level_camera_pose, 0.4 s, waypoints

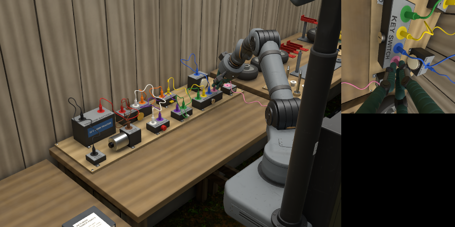R 220 850 1744, -29 80 52, -96 -22 -20, 8. Base. Camera 937, 0 50 87, 100 -1 0
R555712686471580552404478480008 B500500500

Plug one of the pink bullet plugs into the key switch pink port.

R555713686472582550404479481000
